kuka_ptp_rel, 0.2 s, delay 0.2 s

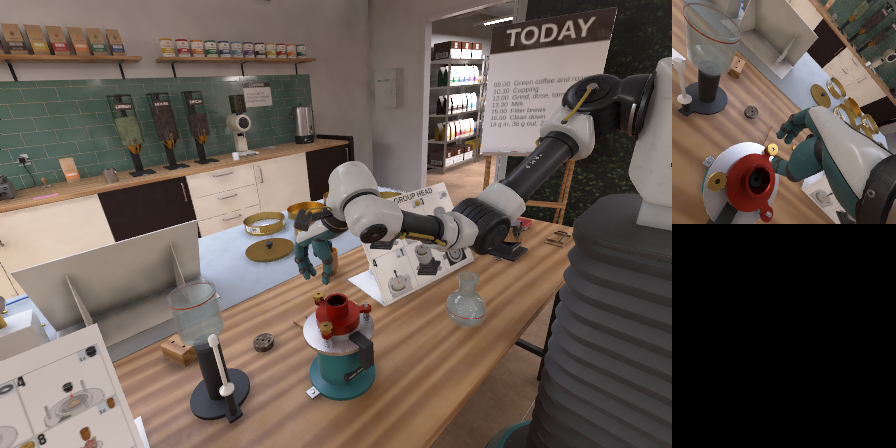R joints 42 18 72 -21 -102 65, 536 -474 1040, -1 2 -100, 12 -99 -2, 30, tips 15 24 124, 24 69 125, 6 69 125, -10 40 66, -21 39 59. Torso joints 430. Base. Camera 850 1 1380, -57 -73 -37, -77 64 -7

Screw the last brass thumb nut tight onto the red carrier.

PTP_REL {A1 -8.28, A2 6.56, A3 4.50, A4 8.66, A5 4.60, A6 -0.68}
GRIP(30.1)
